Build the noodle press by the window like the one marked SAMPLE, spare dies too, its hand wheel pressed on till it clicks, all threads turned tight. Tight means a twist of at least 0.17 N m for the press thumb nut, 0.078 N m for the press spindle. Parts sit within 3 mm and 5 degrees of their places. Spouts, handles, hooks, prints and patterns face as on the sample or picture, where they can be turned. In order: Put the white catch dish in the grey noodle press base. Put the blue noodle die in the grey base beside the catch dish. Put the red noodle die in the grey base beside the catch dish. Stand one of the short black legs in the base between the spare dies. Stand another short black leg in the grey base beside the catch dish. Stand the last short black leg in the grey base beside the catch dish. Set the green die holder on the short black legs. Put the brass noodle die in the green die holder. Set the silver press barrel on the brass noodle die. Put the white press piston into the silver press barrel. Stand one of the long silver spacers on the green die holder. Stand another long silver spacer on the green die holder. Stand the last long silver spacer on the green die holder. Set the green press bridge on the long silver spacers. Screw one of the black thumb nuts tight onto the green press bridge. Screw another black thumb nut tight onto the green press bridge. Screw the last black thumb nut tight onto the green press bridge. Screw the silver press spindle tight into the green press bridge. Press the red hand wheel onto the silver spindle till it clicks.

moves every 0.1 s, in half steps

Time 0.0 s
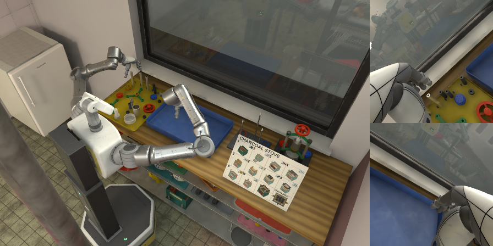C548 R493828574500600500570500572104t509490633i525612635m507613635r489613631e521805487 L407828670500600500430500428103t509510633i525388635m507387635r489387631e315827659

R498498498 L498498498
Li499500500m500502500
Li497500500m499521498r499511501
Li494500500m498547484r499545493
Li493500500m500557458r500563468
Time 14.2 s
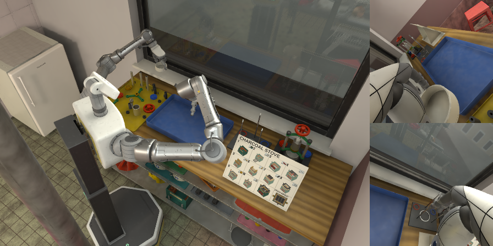C548 R521790538499600500583501556104t509490633i525612635m507613635r489613631e528766446 L460828687509599510429500571051t511494634i517402636m507452568r489453560e370803656

Lt501476498 B508476457
L489500505t501476498 B504486474
Lt501475499 B503493487
Lt501475499 B505492483
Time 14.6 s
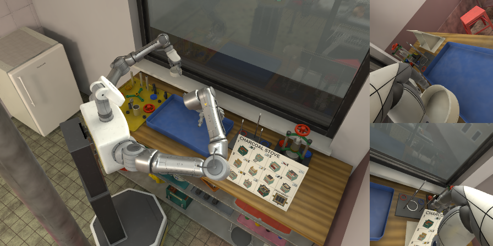C548 R528789520499600500588500548104t509490633i525612635m507613635r489613631e529765429 L481828675510599509436500577051t511494634i517402636m507452568r489453560e390803652

Lt501475499 B511485468
Lt502475498 B517476451
Lt502475498 B521469441
Lt502475498 B522467436
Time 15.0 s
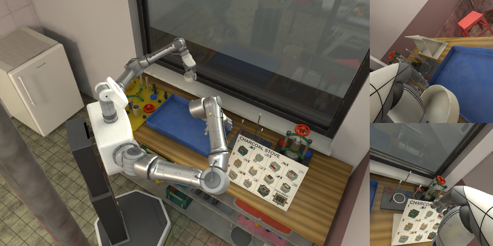C548 R540789499500600499593500536104t509490633i525612635m507613635r489613631e529766406 L513829658512599507446501584051t511494634i517402636m507452568r489453560e420803645

Lt502476498 B520469440
Lt502476498 B517475450
Lt502476498 B512483465
Lt502475498 B506492482
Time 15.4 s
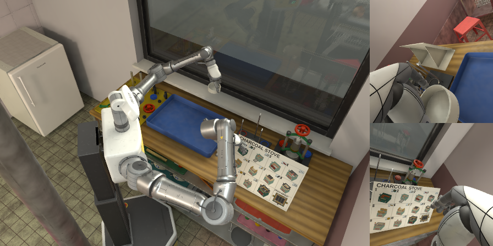C548 R550789468499600501597500522104t509490633i525612635m507613635r489613631e526765381 L547828630512599506459499591051t511494634i517402636m507452568r489453560e452803634

Lt502475498 B505495487
Lt502476499 B511492476
Lt502476499 B519485458
Lt502475498 B526478445
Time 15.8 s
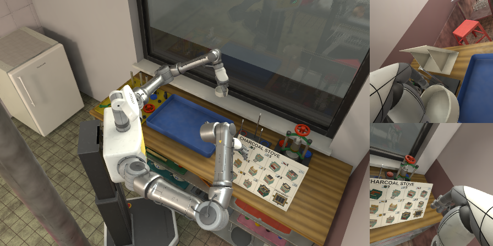C548 R552788459500600499599500515104t509490633i525612635m507613635r489613631e523765370 L561828620514599504466501594051t511494634i517402636m507452568r489453560e469803627

Lt502475498 B530474438
Lt502475498 B530475437
Lt502475498 B526478443
Lt502476499 B520483456
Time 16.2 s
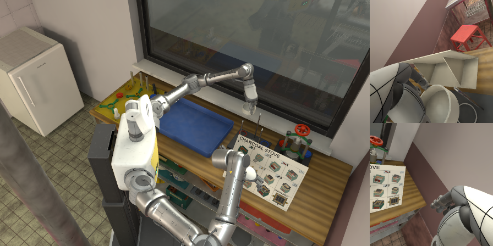C548 R562790422499600501600501497104t509490633i525612635m507613635r489613631e515765344 L599829579513599503484500599051t511494634i517402636m507452568r489453560e507803606

Lt502476499 B512491474
Lt502476498
Lt502475498
Lt502475498
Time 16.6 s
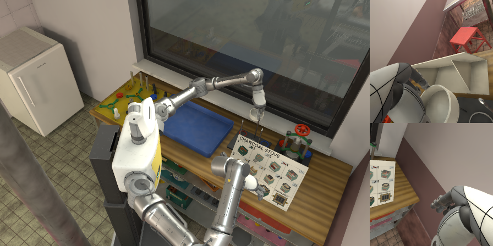C548 R561789415500600500600500493104t509490633i525612635m507613635r489613631e512765338 L606828570514599502488500599051t511494634i517402636m507452568r489453560e516803601

Lt502475499
Lt502476499
Lt502476498
Lt502475498
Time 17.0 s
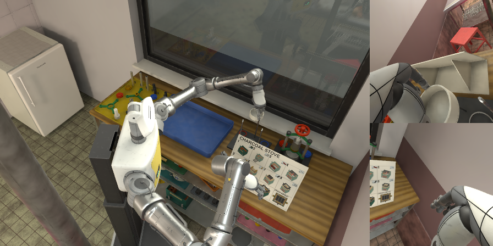C548 R561789415500600500600500493104t509490633i525612635m507613635r489613631e512765338 L606828570514599502488500599051t511494634i517402636m507452568r489453560e516803600

Lt502475498
Lt502475498
Lt502476498
L498500498t502476498
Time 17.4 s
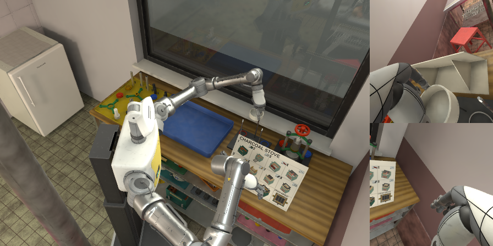C548 R561789416500600500600500493104t509490633i525612635m507613635r489613631e512765338 L605828571514599501488500599051t511494634i517402636m507452568r489453560e516803600

L498514496t502476499
L496536498t502475499
L496564498t502475499
L496586498t502475498
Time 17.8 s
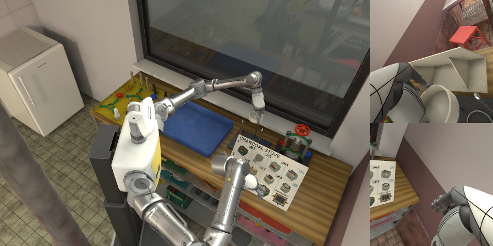C548 R561789415500600500600500493104t509490633i525612635m507613635r489613631e512765338 L606836571514599502488500599051t511494634i517402636m507452568r489453560e515807600

L498600496t502475498
L498604498t502475498
L496606496t502476498
L496606496t502476498
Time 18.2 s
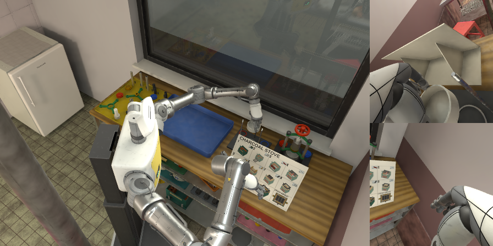C548 R561789415500600500600500493104t509490633i525612635m507613635r489613631e512765338 L606858570513599501488500599051t511494634i517402636m507452568r489453560e513817598

L496606496t502475498
L496606498t502475499
L496602498t502475499
L498594496t502475499
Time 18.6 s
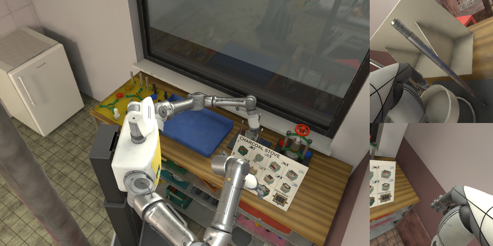C548 R561789415500600500600500493104t509490633i525612635m507613635r489613631e512765338 L606881570513599501488500599051t511494634i517402636m507452568r489453560e513827593

L498572496t502475498
L496548498t502475498
L496522500t502475498
Lt502475498
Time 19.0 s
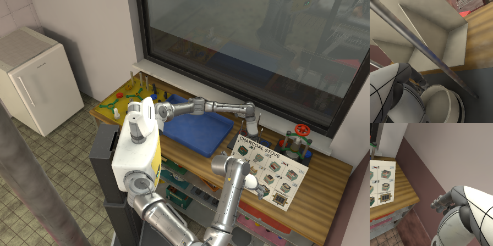C548 R561789415500600500600500493104t509490633i525612635m507613635r489613631e512765338 L605894570513599501488500599051t511494634i517402636m507452568r489453560e513832589

Lt502476498
L498496498t502476498
Lt502475498
Lt502475499
Lt502475499
L498494498t502475498
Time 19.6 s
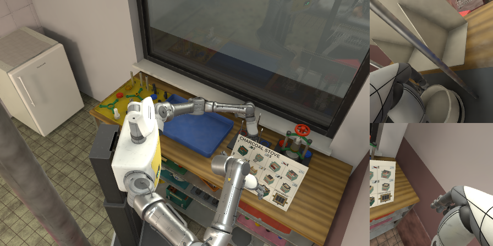C548 R561789415500600500600500493104t509490633i525612635m507613635r489613631e512765338 L606894570514599502488500599051t511494634i517402636m507452568r489453560e513832589

Lt502475498
Lt502475498
Lt502476498
Lt502476498
L498500500t502475498i500525499
L500504500t502475499
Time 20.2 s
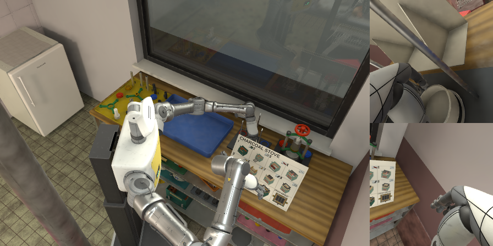C548 R561789415500600500600500493104t509490633i525612635m507613635r489613631e512765338 L606894570514599502488500599051t511494634i516402636m507452568r489453560e513832589

L500508500t502475499i501525499
L498510500t502475498
L498510500t502475498
L498510500t502475498
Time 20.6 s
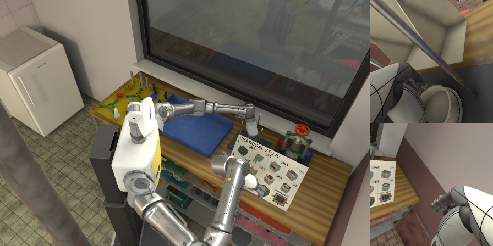C548 R561789415500600500600500493104t509490633i525612635m507613635r489613631e512765338 L606896570514599501488500599051t511494634i516402636m507452568r489453560e514833588

L498506498t502475498
L496502498t502476498
Lt502476498
Lt502475498
L498498500t502475498
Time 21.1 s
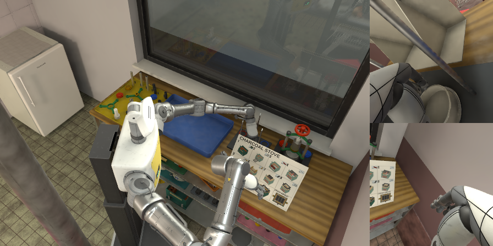C548 R561789415500600500600500493104t509490633i525612635m507613635r489613631e512765338 L606897570514599501488500599051t511494634i516402636m507452568r489453560e514833588

Lt501486500i501514500
Lt500499500i500501500
Lt500501500i500499500
hold
Lt500501500
Li500499500
Lt499504500i500496500
Lt499507500i500495500m500501505r500502505
Lt499505500i500497500m500502508
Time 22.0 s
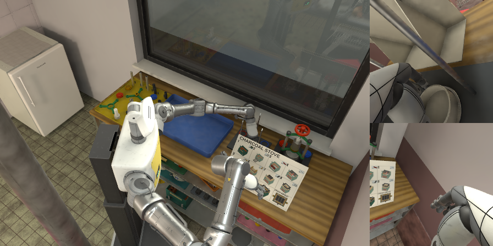C548 R561789415500600500600500493104t509490633i525612635m507613635r489613631e512765338 L606897570514599502488500599060t510501634i516396635m507452569r489454561e514833587

Lt500501500m500501509r500501506
L498488498t500499500i500501500m500500507r500501506
L498468498r500501505
L496440500r500501504e500474520
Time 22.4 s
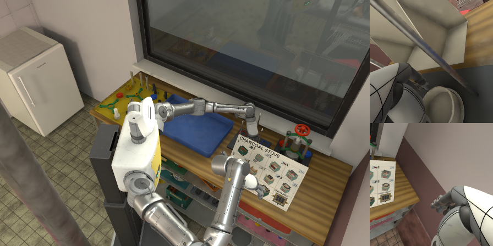C548 R561789415500600500600500493104t509490633i525612635m507613635r489613631e512765338 L606893570514599502488500599061t510502634i516396635m507453579r489456570e514832588

L496412500r500501502
L496392500t501498500i500504500m500500501
L498384500t501496500i500505500
L498382500t501496500i500505500
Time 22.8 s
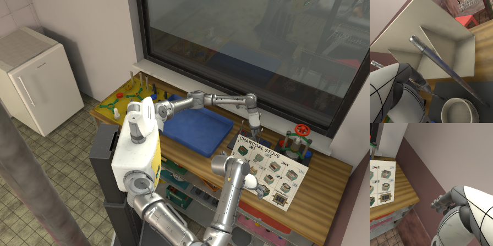C548 R561789415500600500600500493104t509490633i525612635m507613635r489613631e512765338 L606874570514599502488500599057t510500634i516400635m507453580r489457571e512824595

L498382498t501496500i500505500
L498382498t501496500i500504500
L496382500t500499500i500501500
L489384507t500494500i500507500m500500499r500500499
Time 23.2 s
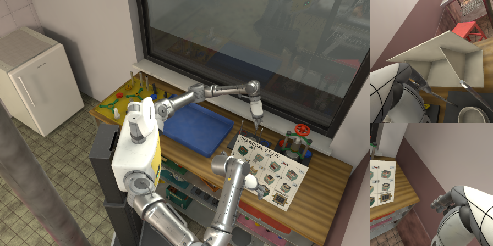C548 R561789415500600500600500493104t509490633i525612635m507613635r489613631e512765338 L606847570514599502488500599050t511495634i516404635m507453580r489457571e514814599

L478392518t500499500i500501500m499500500r501500500
L460418538498498502500t500498500i500502500
L439460560498492502500i500497500r500500501e445472544
L425502574498486502500
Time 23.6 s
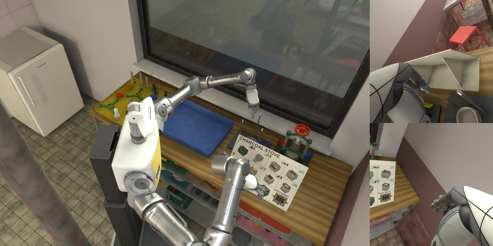C548 R561789415500600500600500493104t509490633i525612635m507613635r489613631e512765338 L596833580514599502484500599047t511493634i516406635m506453580r489457571e507805606

L421530578498482504500
L423546574498478504500
L428552573498476504500
L428550573497474506500
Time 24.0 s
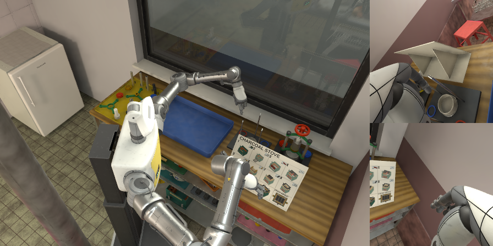C548 R561789416500600500600500493104t509490633i525612635m507613635r489613631e512766338 L581843596511599502468502595047t512493634i516405635m506453580r489457572e487805616

L426550572497472506500
L426550570497472506500
L426550572500472504500
L426550572500470504500
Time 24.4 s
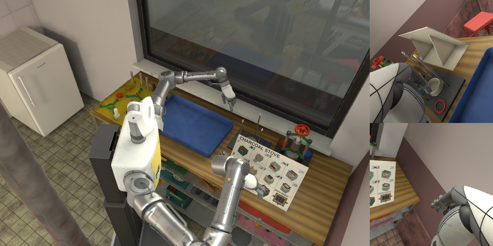C548 R561789416500600500600500493104t509490633i525612635m507613635r489613631e512766338 L566854612507600502449502586047t512493634i516405635m506453580r489457572e468805621

L426550572499470506500
L428550571497472506500
L428550571497474506500
L428550573500474504500
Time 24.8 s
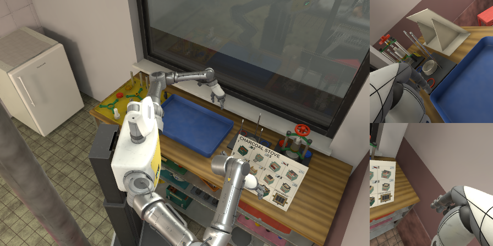C548 R561789415500600500600500493104t509490633i525612635m507613635r489613631e512766338 L550865628503600501432502574047t512493634i516405635m506453580r489457572e453807621

L426550572500474504500e448508496
L426550570500476504500
L430548567500480504500
L441540558500484504500
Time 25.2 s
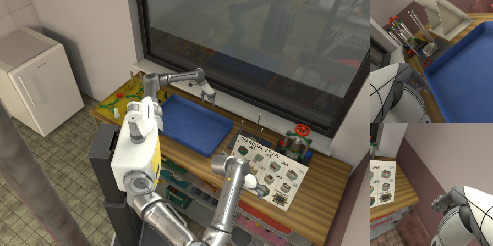C548 R561789415500600500600500493104t509490633i525612635m507613635r489613631e512766338 L536876643501600500421501561047t511493634i516405635m506453580r489457572e443810620

L455530543500490502500
L471516527502494500500
hold
L496498500
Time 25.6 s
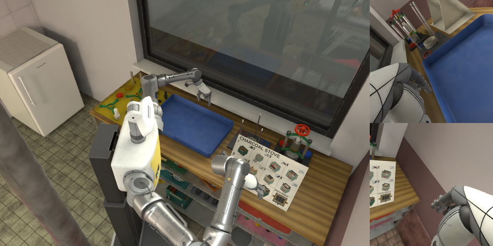C548 R561789416500600500600500493104t509490633i525612635m507613635r489613631e512766338 L531879648501600500419501558047t512493634i516405635m506453580r489457572e440812619

hold
L498498498
B498501503
B492506515
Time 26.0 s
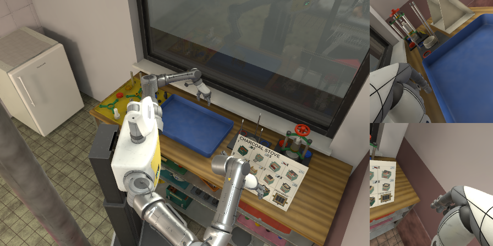C548 R561789416499600500600501493104t509490633i525612635m507613635r489613631e512766338 L529879649500600500418500558047t512493634i516405635m506453580r489457572e439812619

B483513531
B473519547
L491502507498500500500 B466523559
B462526566
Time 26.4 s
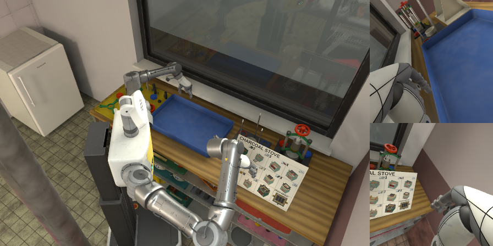C548 R556789445500600500600500508104t509490633i525612635m507613635r489613631e518765357 L490879670500600500411500545047t512493634i516405635m506453580r489457572e411812627

B461526567
B464524563
B470521554
B478516539
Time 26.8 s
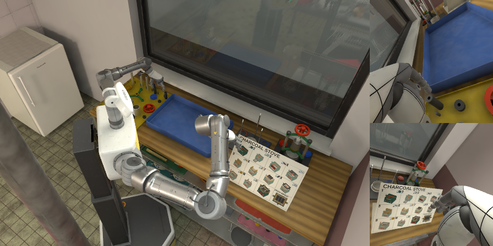C548 R544789477500600500597500525104t509490633i525612635m507613635r489613631e522766385 L441879688500600500404500529047t512493634i516405635m506453580r489457572e368812631

B488509522
hold
hold
hold
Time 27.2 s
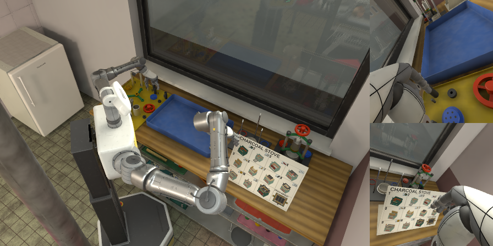C548 R543789481499600500596501527104t509490633i525612635m507613635r489613631e523766391 L435879689500600500404500527047t512493634i516405635m506453580r489457572e359812631

hold
hold
hold
hold
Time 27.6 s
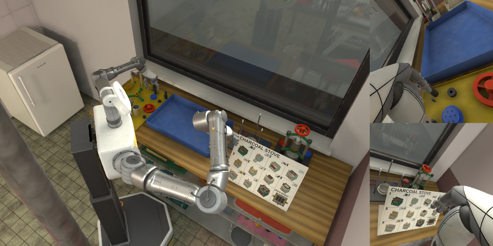C548 R542789482500600500596500527104t509490633i525612635m507613635r489613631e523766392 L434879690500600500404500527047t512493634i516405635m506453580r489457572e359812631

hold
R500500496 L502512496
L500530496
L502548498
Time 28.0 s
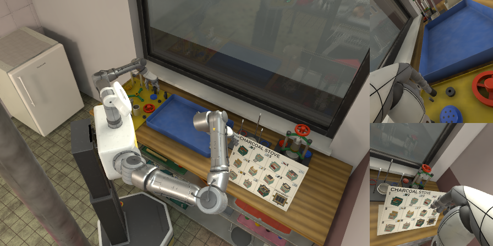C548 R542789481500600500596500527104t509490633i525612635m507613635r489613631e523766392 L435884689500600500404500527047t512493634i516405635m506453580r489457572e360814631

L502558498
L504550496
L502534496
L500516496
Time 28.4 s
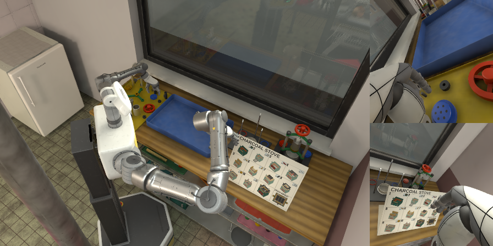C548 R542789482500600500596500527104t509490633i525612635m507613635r489613631e523766392 L436894689500600500404500527047t512493634i516405635m506453580r489457572e364821631

hold
hold
hold
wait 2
L498496500
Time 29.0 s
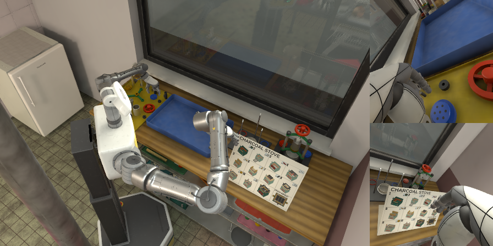C548 R542789482500600500596500527104t509490633i525612635m507613635r489613631e523766392 L436894689500600500404500527047t512493634i516405635m506453580r489457572e364821630

hold
hold
hold
Le501480508
Le502448520
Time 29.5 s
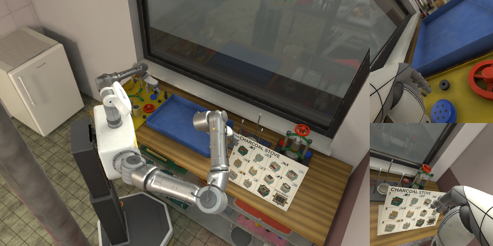C548 R542789482500600500596500527104t509490633i525612635m507613635r489613631e523766392 L436894689500600500404500527047t512493634i516405635m506453580r489457572e364820631

R498498496 Le507430527
Le515426528
Le519432524
Le526438523
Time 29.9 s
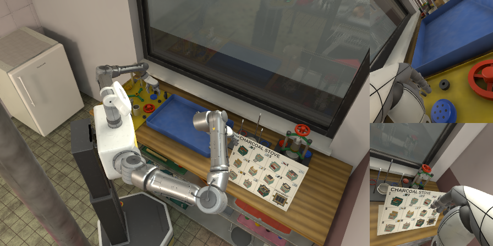C548 R542789481500600500596500527104t509490633i525612635m507613635r489613631e523765391 L436894689500600500404500527047t512493634i516405635m506453580r489457572e366805637

Le532444522
L498496498e527460515
hold
hold
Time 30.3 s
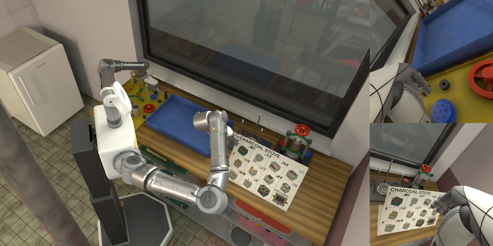C548 R543789481500600500596500527104t509490633i525612635m507613635r489613631e523766392 L436894689500600500404500527047t512493634i516405635m506453580r489457572e371796640

hold
L496512496500498500500
L496526496
L498532496
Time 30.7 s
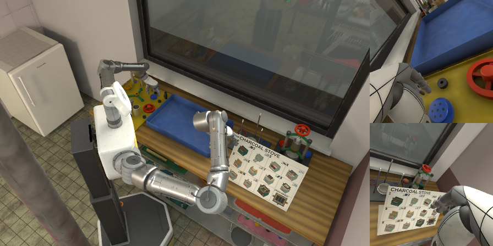C548 R542789481500600500596500527104t509490633i525612635m507613635r489613631e523766392 L435897689500600500403500526047t512493634i516405635m506453580r489457572e371798639

L500528498i500502500
L498520498t501496500i500505500
L498508498t501493500i500509500
L498502496t502490500i500510500
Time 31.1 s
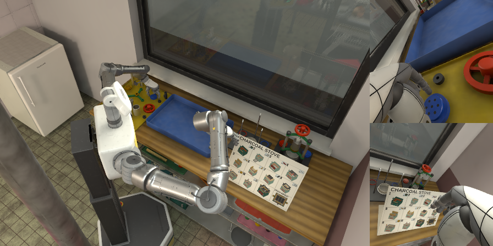C548 R542789482500600500596500527104t509490633i525612635m507613635r489613631e523766392 L435902689500600500403500526041t512489634i516411635m506453580r489457572e372803639

Lt502490500i500511500
Lt500502500i500511500
Lt499500500i500504500
Lt500490499i501511498m501500498r500500497
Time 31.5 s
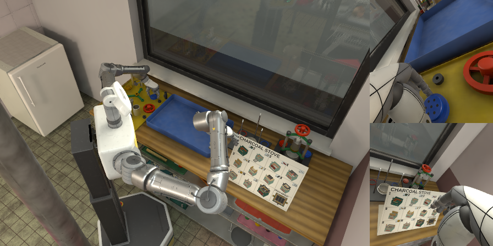C548 R542789481500600500596500527104t509490633i525612635m507613635r489613631e523766391 L435902689500600500403500526035t512488634i516418636m506453580r489457572e372803639

Lt502477497i502517496m501500496
Lt501476496i502520495r500500497
Lt502474496i502522495m500500497r500500497
Lt502475496i503523495m500500497r500500497
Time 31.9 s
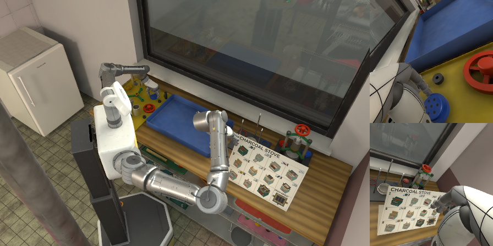C548 R542789482500600500596500527104t509490633i525612635m507613635r489613631e523766392 L435902689500600500403500526032t513485634i516419635m507453576r489457568e372803639

L498494498t502475496i503523495m500500497r500500497
L498476498500504500500t502475496m500500497r500499497
L498454498500510500500t502475496m500500497r500499497
L500424498500518500500t502475495m500500497r500499497e505448509
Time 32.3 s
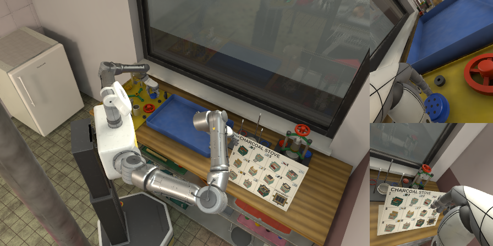C548 R542789482500600500596500527104t509490633i525612635m507613635r489613631e523766392 L435898689500600500404500529032t513484634i517419635m507453572r489456564e371800639

L500402496500526500500t502476495m500500497r500499497
L500388498500532500500t502476495m500499497
L498386498500536500500t502476495r500499499
L498388498500538500500t502476496m500499499r500499499
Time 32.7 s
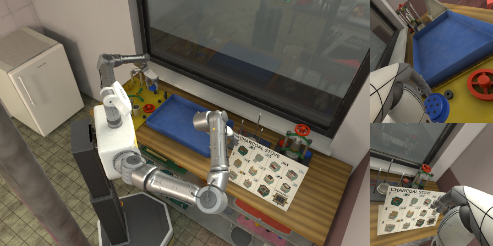C548 R542789481500600500596500527104t509490633i525612635m507613635r489613631e523766391 L435877689500600501413499549032t513484634i517419635m507452568r489455561e372786641

L498390498498540500500t502476496e524452505
L498390498498540500500t502476496e528454505
L498388496498538500500t502476496e528456505
L498388496500538502500t502476496e526464503
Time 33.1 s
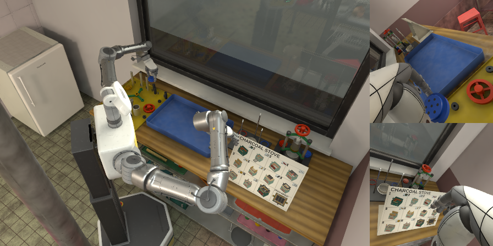C548 R542789482500600500596500527104t509490633i525612635m507613635r489613631e523765391 L436854689501600501430500571032t513484634i517419635m507452568r489454560e376775641

L498386496500538502500t502476496e528468503
L496388496500534502500t502476496e526470503
L496394496498528500500t502476496e522478502
L496418496498520500500t502476496e516490502
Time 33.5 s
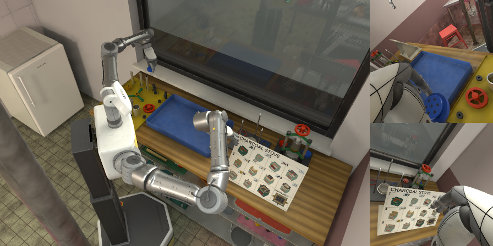C548 R542789481500600500596500527104t509490633i525612635m507613635r489613631e523765391 L436832689500600500449500586032t513484634i517419635m507452568r489454560e381767641

L496444496500512500500t502476496
L495470493500506502500t502476496
Lt502476496
Lt502476496
